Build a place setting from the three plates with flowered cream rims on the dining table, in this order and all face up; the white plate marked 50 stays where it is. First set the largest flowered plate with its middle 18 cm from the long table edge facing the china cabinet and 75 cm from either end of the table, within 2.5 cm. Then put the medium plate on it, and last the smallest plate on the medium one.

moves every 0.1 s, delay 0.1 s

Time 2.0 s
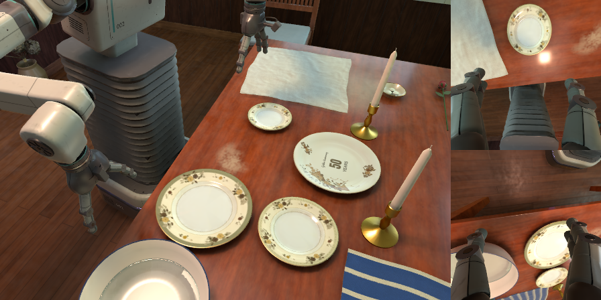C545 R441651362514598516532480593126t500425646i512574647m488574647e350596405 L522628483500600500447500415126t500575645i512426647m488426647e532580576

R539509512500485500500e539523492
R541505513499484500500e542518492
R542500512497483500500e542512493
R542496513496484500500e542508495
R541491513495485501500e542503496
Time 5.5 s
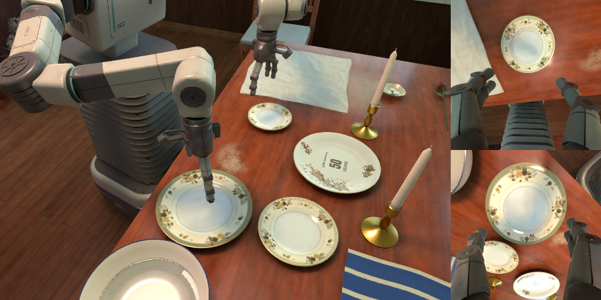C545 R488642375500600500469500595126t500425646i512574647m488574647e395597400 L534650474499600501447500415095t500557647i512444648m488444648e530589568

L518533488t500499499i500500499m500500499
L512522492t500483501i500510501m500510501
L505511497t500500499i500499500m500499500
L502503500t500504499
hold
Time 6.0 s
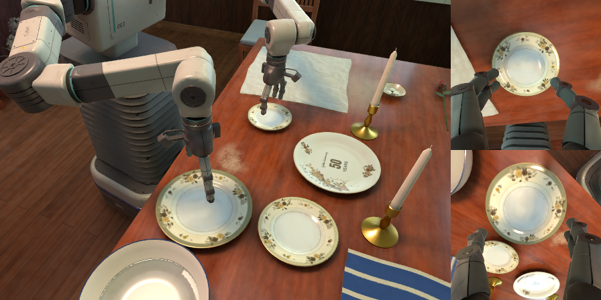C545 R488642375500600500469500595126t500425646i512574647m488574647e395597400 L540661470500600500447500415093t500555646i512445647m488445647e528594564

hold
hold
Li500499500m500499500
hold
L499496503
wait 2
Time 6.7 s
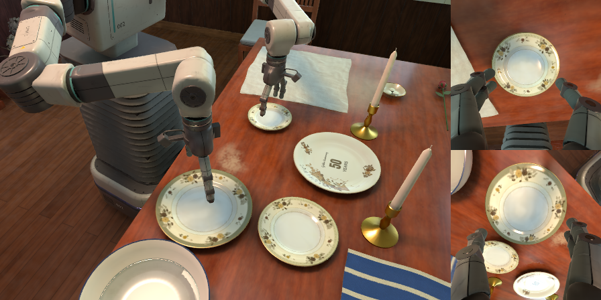C545 R488642375500600500469500595126t500425646i512574647m488574647e395597400 L540660470500600500447500415099t500559646i512442647m488442647e528594564

hold
L499503501
L499509501
L499518501
L500523500
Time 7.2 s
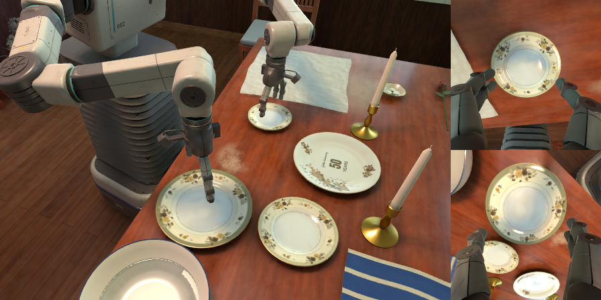C545 R488642375500600500469500595126t500425646i512574647m488574647e395597400 L539664470500600500447500415100t500559646i512442647m488442647e527596564

L499521500
L499514501
L499510502
L500507502
L502504504
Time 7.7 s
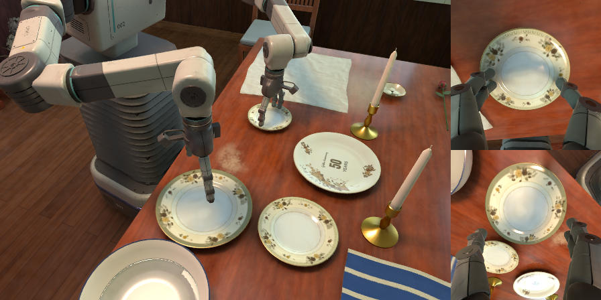C545 R488641375500600500469500595126t500425646i512574647m488574647e395597400 L539672470500600500447500415100t500559645i512442647m488442647e526599563

L505504506500500499500
L511504510
L516504515
L522504520m500499500
L524504522
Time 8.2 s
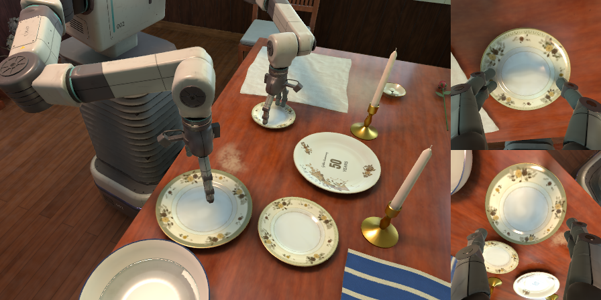C545 R488642375500600500469500595126t500425646i512574647m488574647e395597400 L545672475500600500447500415100t500560645i512443647m488443647e528599567

L522504521i500499500m500498500
L519504518
L513504513t500499501
L508504509
L504504506
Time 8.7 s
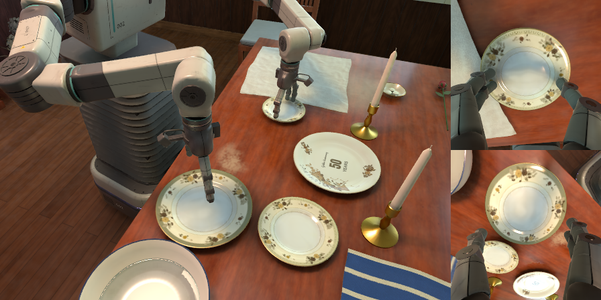C545 R488642375500600500469500595126t500425646i512574647m488574647e395597400 L553672481500600499447500415100t500560646i512443647m488443647e530599572

Lt500498500i500498499
Lm500497500
hold
Li500499500
Rt500503500i500498500m500498500 L500503503i500501501
Rt500508500i500492500m500492500 L500499503
Rt500512500i500488500m500488500 L500493503t500499501
Rt500511500i500489500m500489500 L500483502
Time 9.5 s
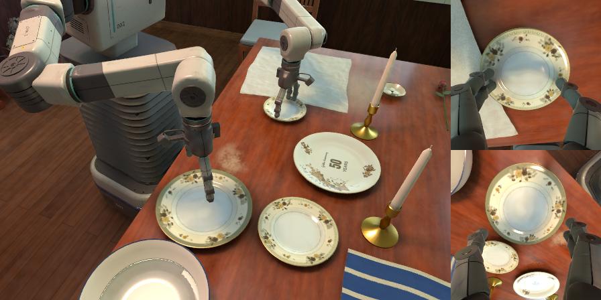C545 R488642375500600500469500595121t500430646i512568647m488568647e395597400 L554672482500600500447500415100t500559645i512442647m488441647e530598573

R499498502500499500500t500505500i500501500m500501500 L500474502m500501500
R499502502500495500500t500505502i500496501m500496501 L501472505t500501500
R499509501499490500500t500495500i500499500m500499500 L503474508
R499517501499485500500t500500499i500497499m500497499 L506476511
R499522501500482500500t500501498i500498499m500498499 L507478513
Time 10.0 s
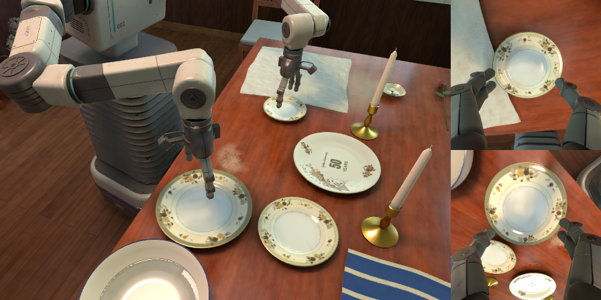C545 R488644375500600500460500592107t500437647i512561648m488561648e395598401 L555660484501600500447500415100t500559646i512442647m488441647e531593576

R499525501500480501500t500504499i500498499m500498499 L508479514
R500525501500480500500t500509501i500494501m500494501 L507480515
R500523502500481500500t500520501i500484501m500484501 L507482514
R499521502500483500500t500501500i500498500m500498500 L507483513
R499515501499488500500t500494499i500504499m500504499 L504488509
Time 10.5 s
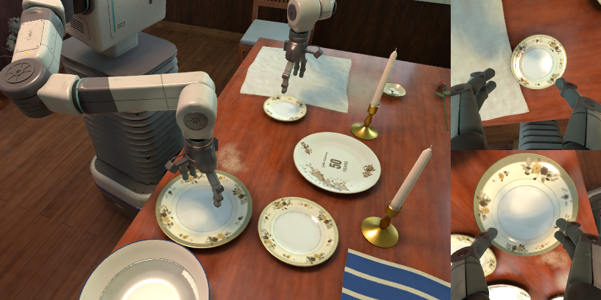C545 R488659375499600500429499570081t500452647i512550648m488550648e395602401 L559649491501600500447500415100t500559646i512442647m488441647e533589582

R499509501499492500500 L502492506
R499503501 L501496503
hold
hold
hold
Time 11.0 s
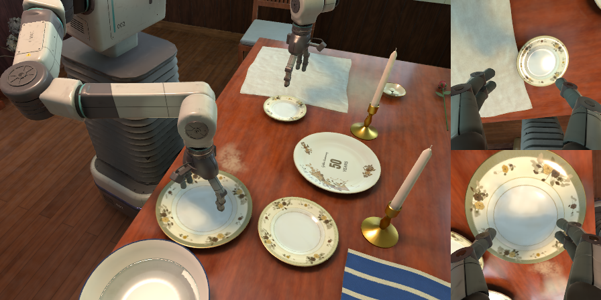C545 R488662375499600499424500565100t500441646i512558646m488558646e394603402 L560648492500600500447500415100t500559646i512442647m488441647e533588583

R500498501
hold
R500500501
R500505502501500499500
R500513502
R500520502
R501522502
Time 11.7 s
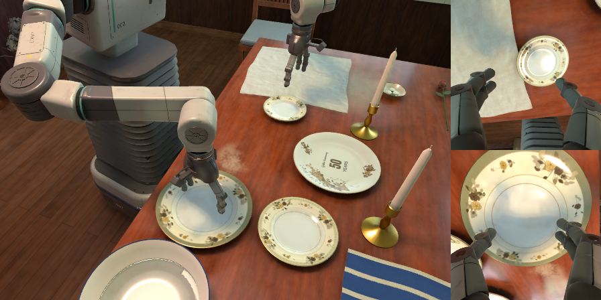C545 R489668376500600501424500565100t500441646i512558646m488558646e395605402 L560648492501600500447500415100t500559646i512442647m488441647e533588583

R500517502e506504502
R500512501
R499508501 L499498502
R500505503
R501503506
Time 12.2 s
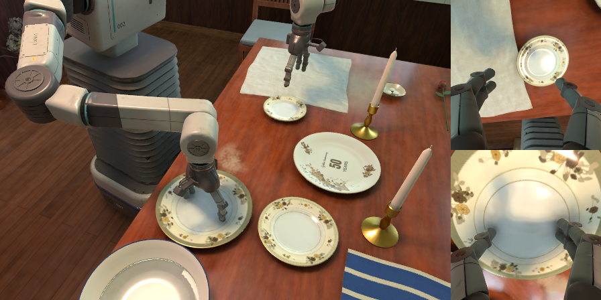C545 R489673376500600501424500565101t500441645i512558646m488558646e396606403 L560648493501600500447500415100t500559646i512442647m488441647e533588583

R503503510
R506503516
R509503523i500499501
R512503530
R514503535m500499501
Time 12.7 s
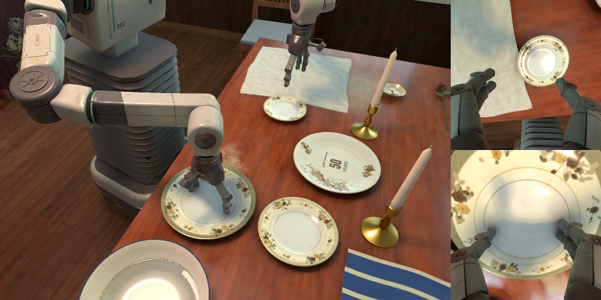C545 R494673386500600500424500565101t500441645i512559646m488559646e398607403 L560648493500600500447500415100t500559646i512442647m488441647e533588583

R516503539
R516503540
R516503540
R517503540e517505507
R517503541e519504508
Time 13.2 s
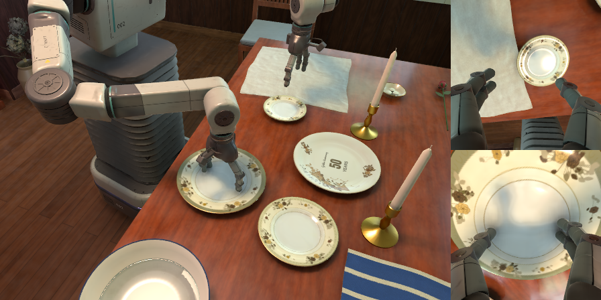C545 R502673403500600501424499565101t500441645i512559647m488559647e405610406 L560648493500600500447500415100t500559646i512442647m488441647e533588583

R517503541
R517503541
R517503541i500498500
R516502540
R516502540
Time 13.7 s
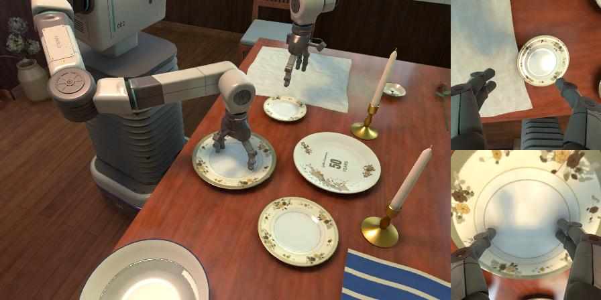C545 R511673423500600501424499565101t500441645i512558646m488558647e415612411 L560648493500600500447500415100t500559646i512442647m488441647e533588583

R515502537i500498501m500498500
R513502532
R510502527t500501500
R507502519
R504502512
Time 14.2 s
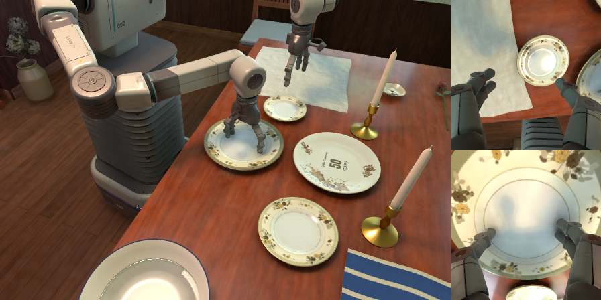C545 R517673438500600501424499565100t500441645i512558647m488557647e423614416 L560648493500600500447500415100t500559646i512442647m488441647e533588583

R502502507
Rm500500501
hold
hold
R498497501t500506500i500494500m500494500
R498491501t500511500i500489499m500489499
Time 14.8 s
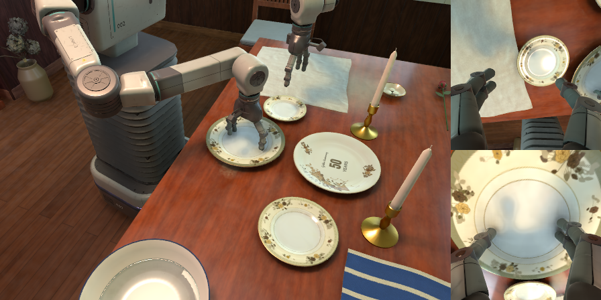C545 R518673440500600501424499565094t500444645i512555647m488555647e424614417 L560648493500600500447500415100t500559646i512442647m488441647e533588583

R498482500t500511500i500489499
R499476498499500499500t500508500i500489500m500489500e501489496
R499476489498499496500t500505500i500487500m500487500
R500480477496497493500t500504500i500487500m500488500
R499486463494495490500t500506500i500488500m500488500
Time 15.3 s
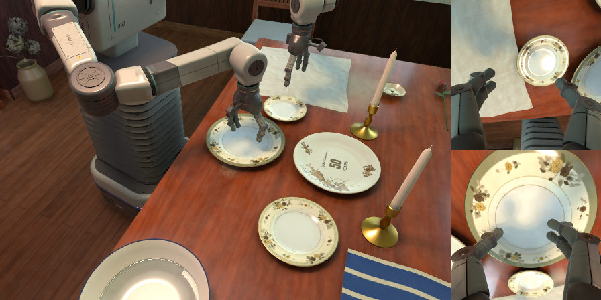C545 R518663435505600498423505563067t500454645i512539646m488538646e421610413 L560648493500600500447500415100t500559646i512442647m488441647e533588584

R500489454493494488500t500507500i500488500m500488500
R500493450492493487500t500509500i500488500m500488500
R500495447491493486500t500512500i500489500m500489500
R500497448491493486500t500512500i500495500m500495500
R500497449492493486500t500512500i500496500m500496500
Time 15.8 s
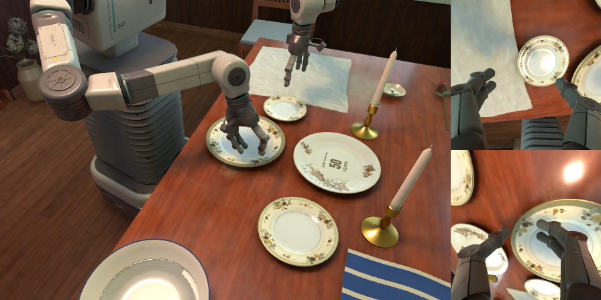C545 R520660406531594485420534550037t500470646i512523646m488523647e407609406 L560648493500600500447500415100t500559646i512442647m488441647e533588584

R500498447492492485500t500504499i500496499m500496499
R501498448492492485500t500513496i500487497m500487497
R500498447491493486500t500504500i500499500m500499500
R501497449491493486500t500507499i500496499m500496499
R500498454492494487500t500498502i500505502m500505502
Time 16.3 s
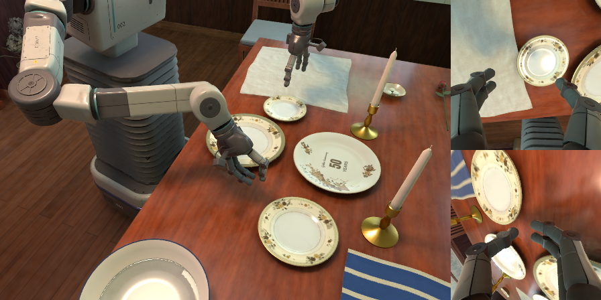C545 R521659381554582479426558534021t500479644i512517645m488517645e393609403 L560648493500600500447500415100t500559646i512442647m488441647e533588583

R500498459493495488500i500504501m500504501e491499499
R500498471495496491500
R500497481497497494500
R500499493
R500498499
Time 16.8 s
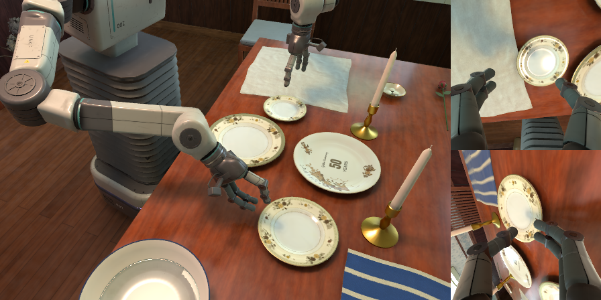C545 R522659367566572477433570525026t500478645i512521646m488521647e389608402 L560648493501600500447500415100t500559646i512442647m488441647e533588583

hold
hold
R499502502
R500508502
R500517502499500500500
R500523501
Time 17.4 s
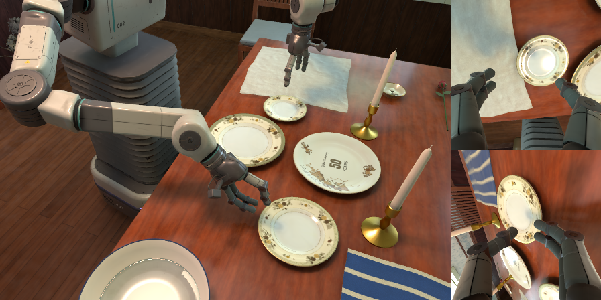C545 R522662367566572477433570525026t500478645i512521646m488521647e390610403 L560648493501600500447500415100t500559646i512442647m488441647e533588583

R500525501
R502520500
R505513500
R508505498
R510499498
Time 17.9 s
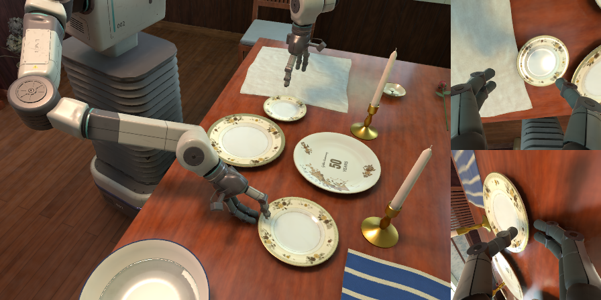C545 R524672366566572476433570524026t500478645i512521646m488521647e393614405 L560648493501600500447500415100t500559646i512442647m488441647e533588583

R510499497
R509499497
R508499498
hold
hold
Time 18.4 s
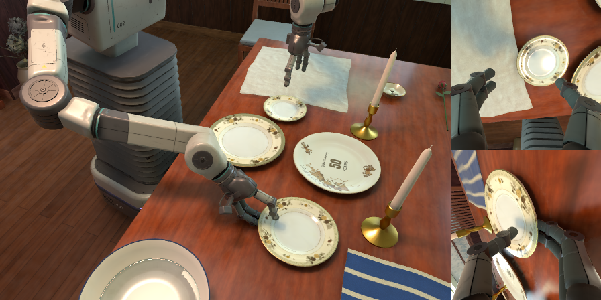C545 R529672365566572477432570524026t500478645i512521646m488521646e399614406 L560648493501600500447500415100t500559646i512442647m488441647e533588583

hold
R499500501t500502500i500498500m500498500
R498501501t500505500i500496500m500495500
R497501502i500496500
R497501502t500505500i500501500m500496500
R497501502t500505500m500502500
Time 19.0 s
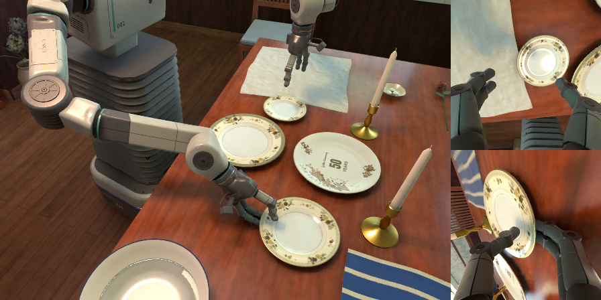C545 R528673365566572476432570524016t500483645i512516646m488516646e398614406 L560648493500600500447500415100t500559646i512442647m488441647e533588583

R497502502t500505500
R497503502t500505500m500503500
R496503502t500505500
Rt500505500
Rt500505500
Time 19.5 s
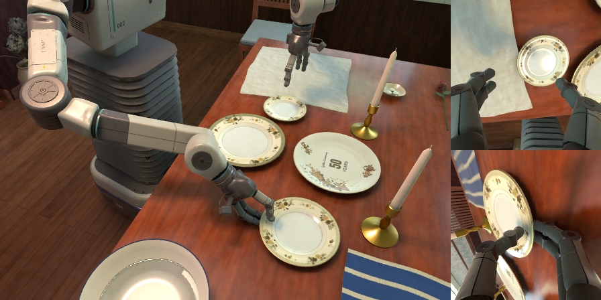C545 R527673365566571476433570524008t500491645i512515645m488515646e397614406 L560648493500600500447500415100t500559646i512442647m488441647e533588583

R498501502500500499500t500505500
R497498502499500497500t500502498i500500501m500499500
R497493502497500494500t500509495i500494498m500493498
R497488501496500490500t500517490i500487495m500486495
R497483501496500487500t500521487i500482492m500482492
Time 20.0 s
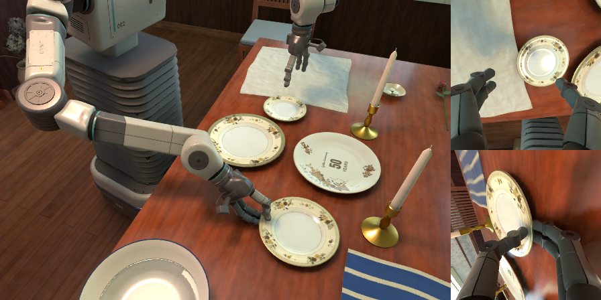C545 R527671365571565474438576522000t500497643i512513645m488513645e393616406 L560648492500600500447500415100t500559646i512442647m488441647e533588583

R497483502495500486500t500518488
R497482503494500485500t500519488i500483493m500482492
R498482503494500485500
R498479503495500485500
R498475502495500485500m500483493
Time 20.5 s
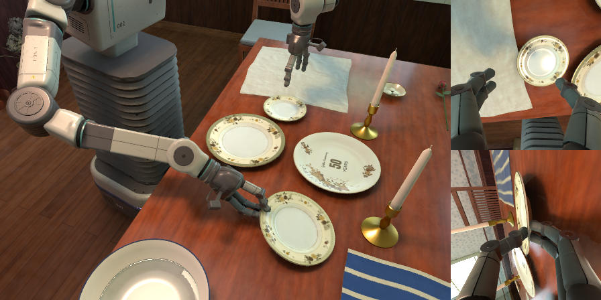C545 R526661366586541469462591514000t500497643i512512644m488512645e384625409 L560648493500600500447500415100t500559646i512442647m488441647e533588583

R497473502495500486500
R497472501495500488500
R498477501496500491500t500522485i500485494m500484493
R499484501498500494500
hold
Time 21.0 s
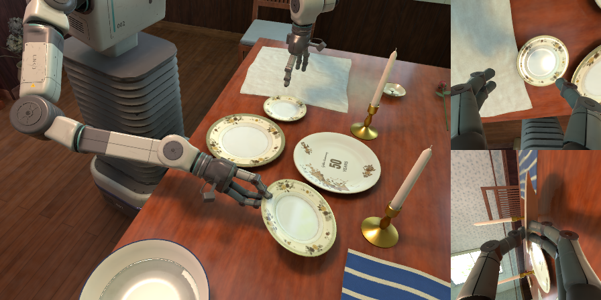C545 R525651366591526467476597509000t500496644i512512644m488512645e381633414 L560648493501600500447500415100t500559646i512442647m488441647e533588583

R500495501499500498500
R500498502
hold
R499497502
R497497506499499498500
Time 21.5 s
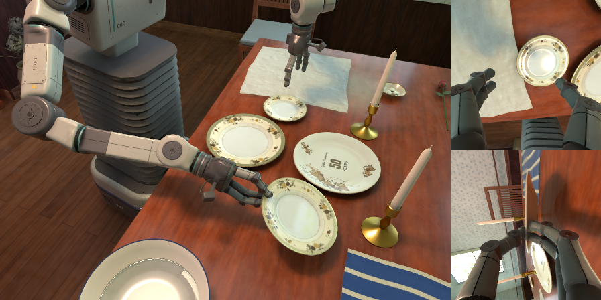C545 R525651366591525467477597508000t500496644i512512644m488512645e381634415 L560648493500600500447500415100t500559646i512442647m488441647e533588583

R494497513499498498500
R489497524500496499500
R485497533500495500500
R481498542500493499500t500523484i500486495m500484494
R479498548499492499500
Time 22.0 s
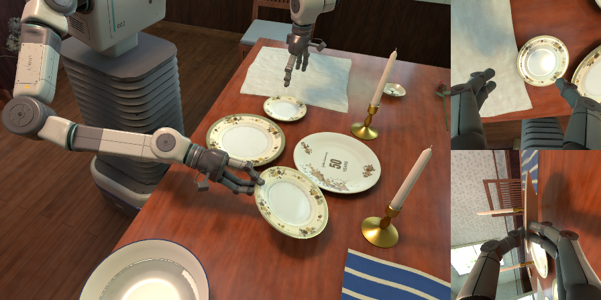C545 R518651382594524475477597506000t500496644i512512645m488512645e371634416 L560648493500600500447500415100t500559646i512442647m488441647e533588583

R479498549499492499500
R479498550500492499500
R479498551500491499500
R479498550499491499500e478500507
R479498550500491499500e480501508
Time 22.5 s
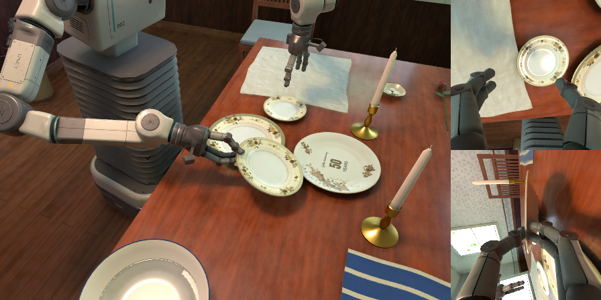C545 R508651405596524488476597502000t500496644i512512645m488512645e357633418 L560648493500600500447500415100t500559646i512442647m488441647e533588583

R479498551500491499500e481501508
R480498550500492499500e482501508
R480500549500492499500e484501509
R481504548500492499500e485505512
R483510544499492499500e488508514
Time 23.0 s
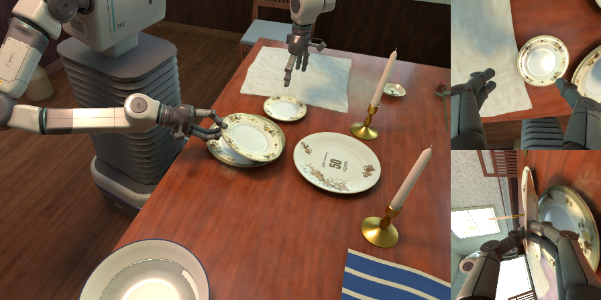C545 R498652431597524502476597499000t500496644i512512645m488512645e346633423 L560648493500600500447500415100t500559646i512442647m488441647e533588583

R489519529500495501500e495510512
R496523513500498503500e501508506
R500521503500499505500e508499494
R501514501499499508500e511488483
R501509500499500510500e515479476
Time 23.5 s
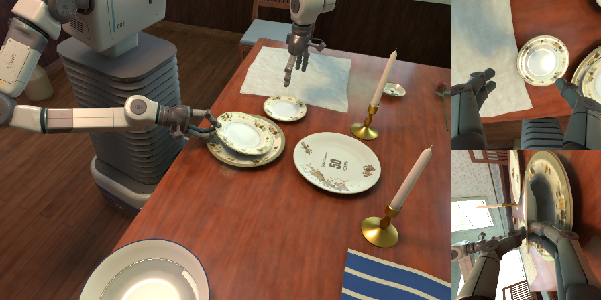C545 R495663439594534507466594497000t500497643i512512645m488511645e346633423 L560648493500600500447500415100t500559646i512442647m488441647e533588583

R501506501499500512500e518475473
R501505500499500514500
R501505500499500517500
R501504500499501518500
R501503501498501519500
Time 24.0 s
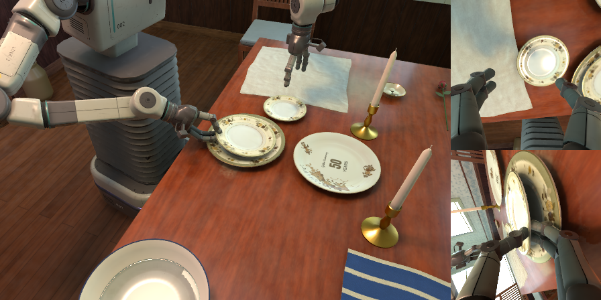C545 R496667439583555506445583496000t500498642i512513645m488512645e356620410 L560648493501600500447500415100t500559646i512442647m488441647e533588583

R501502502498500520500
R502502502499499520500
R502502502499500518500t500519487i500484493m500483492
R502501502499500515500
R501500502500500511500
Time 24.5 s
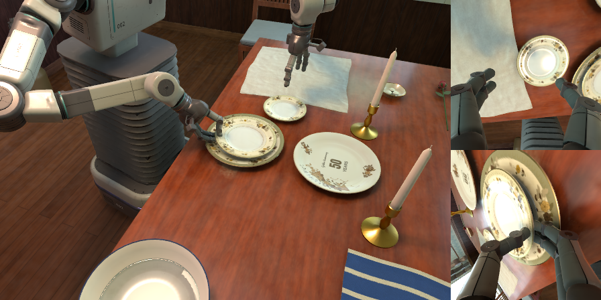C545 R497669439559580504420560494000t500500641i512514646m488513646e370618406 L560648493500600500447500415100t500559646i512442647m488441647e533588583

R500500501500500507500
Rt500518489i500482492m500481491
hold
hold
R504497500500500504500t500509495i500490496m500490496 Lt500507500i500494500m500494500
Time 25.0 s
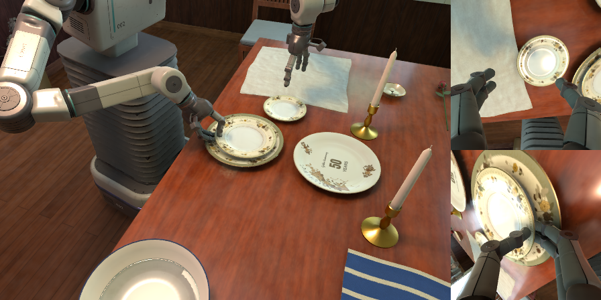C545 R497669439556583504417556494000t500500641i512514646m488513646e373618406 L560648493501600500447500415100t500559646i512442647m488441647e533588583

R507495500499500509500t500500499i500499500m500499500 Lt500512500i500488500m500489500
R508494501499500513500t500499500i500501500m500501500 Lt500515500m500489501
R506495502499500516500t500498500i500501500m500501500 Li500490500m500490500
R503497502499500518500t500498500i500501499m500501499 Li500494500
R499499501499500519500t500497500i500502499m500501499
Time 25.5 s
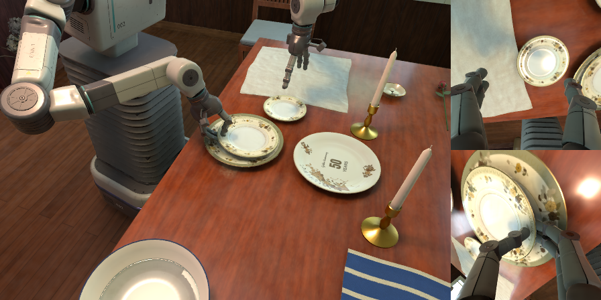C545 R499668439536593503407536493003t500498641i512518647m488517647e388618406 L560648493500600500447500415126t500575646i512427647m488427647e533588583

R497500501498500519500t500484503i500508499m500507499
R496500501498500519500t500473504i500513499m500513499
R496499501499500517500t500472504i500513499m500514499
R495499500499500515500t500487502i500506500m500507500
R492498500499500510500t500498500i500499500m500499500
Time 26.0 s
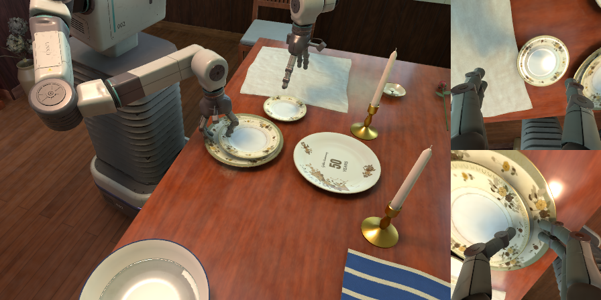C545 R497669439505600500400505493044t500470645i512531646m488531646e403617408 L560648493500600500447500415126t500575646i512426647m488426647e533588583

R491494500499500505500t500503500i500495500m500496500
R490487500m500496500
R492480498
R488481488 L498502498500498500500
R483485476 L496507495500495500500
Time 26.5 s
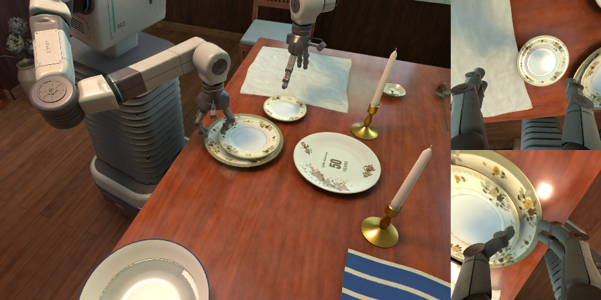C545 R492663437500600499400500492037t500473645i512527646m488526646e401614406 L560648492500600500448500415126t500575646i512426647m488426647e533588583

R477486465 L494511492500493500500
R473484458 L493513490500491500500
R470482455 L492514490500491500500
R470483456 L492513491500491500500
R471482455 L493513491499491500500
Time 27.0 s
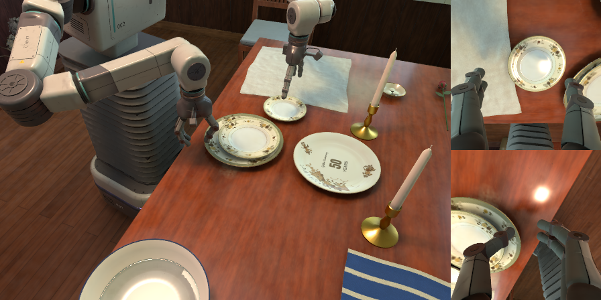C545 R479656416500600500400500493036t500473645i512527646m488526646e383607401 L557655487500600500461500408126t500575646i512426647m488426647e532592578

R472482456 L493514491499491500500
R473483459e475484498 L494513492500492500500
R476485463e479485499 L495511493500492500500
R485490477 L496506495
R492495490 L498503499500498500500
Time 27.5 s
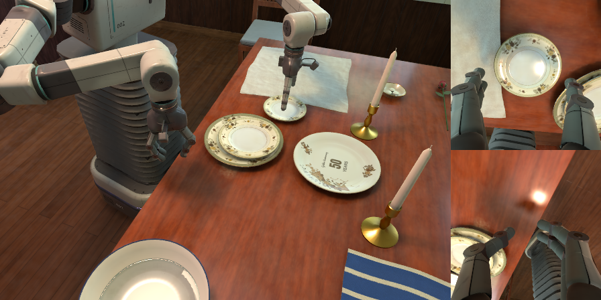C545 R466648395500600500400500492036t500473645i512527646m488526646e370599400 L554662483500600500474500403126t500575646i512426647m488426647e531594574

R498497498e502496499
R500496500e503483497 L499500501500499500500
R499496498e501469496 L499500500
R495496496e498469497 L498500500
R495497497e498484499
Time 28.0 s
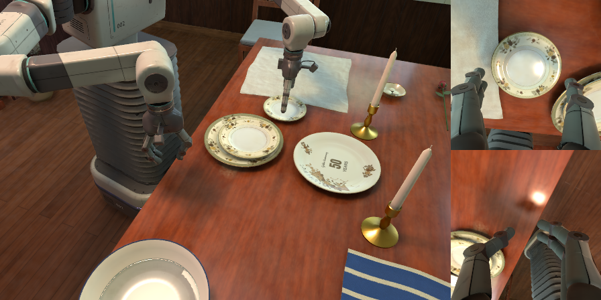C545 R465648393500600499400500493036t500473645i512527646m488526646e368588399 L554663482500600500476500403126t500575646i512426647m488426647e530595573

Re502495499
hold
hold
hold
hold
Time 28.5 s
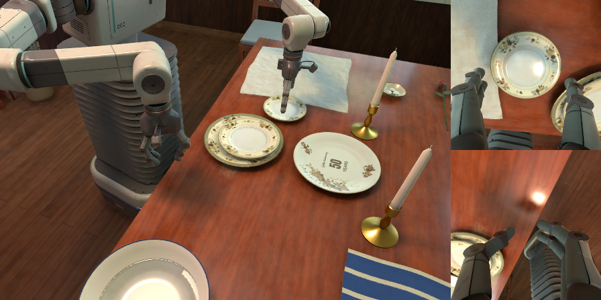C545 R465648393500600500400500493036t500473645i512527646m488526646e368587399 L554663482500600500476500403126t500575646i512426647m488426647e531595573

hold
Lt500503498i500497498m500497498
Lt500511493i500488494m500488494
Lt500521485i500479487m500478487
Lt500523482i500476484m500476484
Lt500517486i500482487m500482487
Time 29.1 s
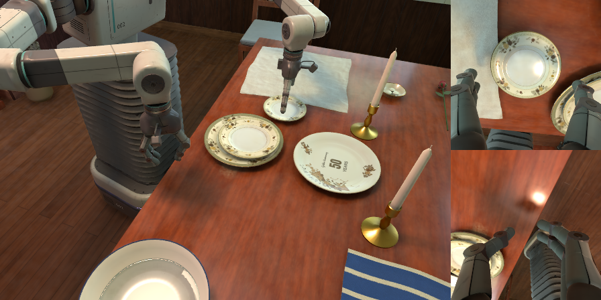C545 R465648393500600500400500493036t500473645i512527646m488526646e368587399 L554663482500600500476500403126t500593634i512408637m488408636e531595573

hold
hold
hold
L500502501499499500500t500499501i500501500m500502501
L500507501t500493506i500508504m500506503
L500515502t500490509i500511507m500506504
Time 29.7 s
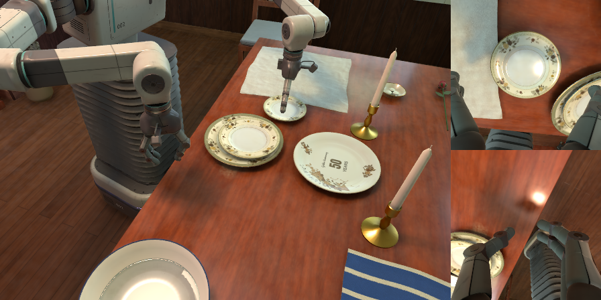C545 R465648393500600500400500493036t500473645i512527646m488526646e368587399 L554664482500600500476500403126t500601627i512399630m488400630e530596574

L500520501500500499500t500495504i500506503m500506503
L500521501t500498501i500501500m500501500
L499517501t500494504i500505503m500506504
L500512502t500497502i500502501m500502501
L500507501t500496503i500504503m500504503
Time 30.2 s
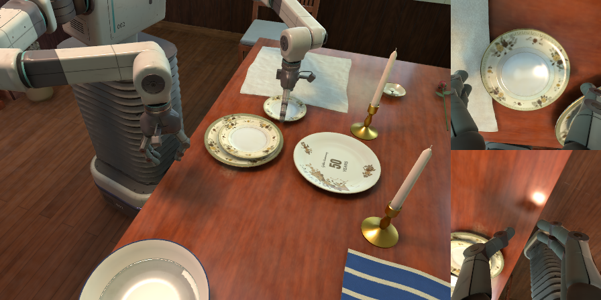C545 R465648393500600500400500493036t500473645i512527646m488526646e368587399 L554674482501600500476500403126t500592634i512409635m488408635e530600572

L500503501t500501500i500500501m500501500
Li500499500
hold
Lm500499500
Lt500495503i500505503m500501501
Lt500489507i500511507m500507505
Lt500486509i500514509m500512508
